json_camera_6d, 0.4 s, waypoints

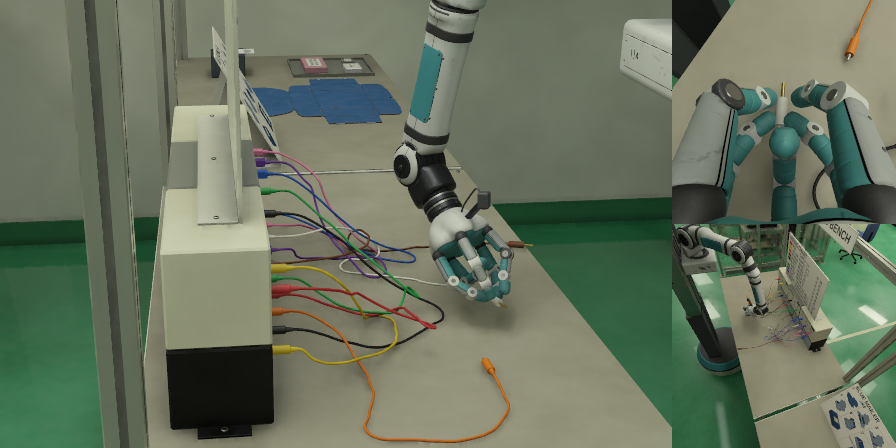R 241 111 1605, 41 84 -36, -79 52 32, 19, tips 0 -24 147, 23 -8 147, 5 5 142, 13 -17 93, -14 -6 146. Base. Camera 716, 0 -94 -35
{"arm": {"position": [0.241, 0.111, 1.605], "rotation": [-0.461, -0.153, -0.874, -0.788, 0.523, 0.325], "gripper": 0.019, "thumb": [0.000, -0.024, 0.147], "index": [0.023, -0.008, 0.147], "middle": [0.005, 0.005, 0.142], "ring": [0.013, -0.017, 0.093], "little": [-0.014, -0.006, 0.146]}, "base": [0.000, 0.000, 0.000]}

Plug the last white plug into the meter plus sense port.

{"arm": {"position": [0.212, 0.032, 1.592], "rotation": [-0.734, -0.239, -0.636, -0.669, 0.418, 0.614], "gripper": 0.018, "thumb": [0.000, -0.024, 0.147], "index": [0.023, -0.008, 0.147], "middle": [-0.003, -0.002, 0.135], "ring": [0.013, -0.017, 0.094], "little": [-0.003, 0.001, 0.139]}, "base": [0.000, 0.000, 0.000]}
